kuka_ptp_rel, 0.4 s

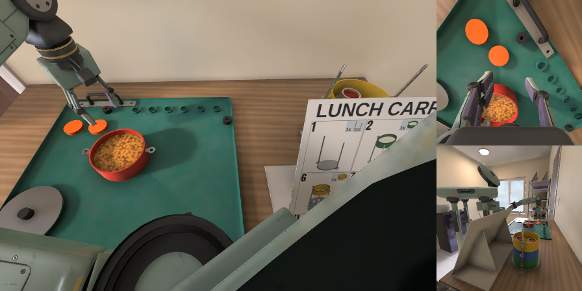R joints -57 106 73 102 70 103 113, 690 23 88, -1 0 -100, 30 -95 0, 62. Torso joints 618. Base. Head -33 55. Camera 217 -39 437, 48 -31 -82, -54 -84 0

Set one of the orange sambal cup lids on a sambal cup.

PTP_REL {A1 -0.77, A2 -1.01, A3 1.82, A4 -5.16, A5 2.35, A6 -0.22, A7 1.97}
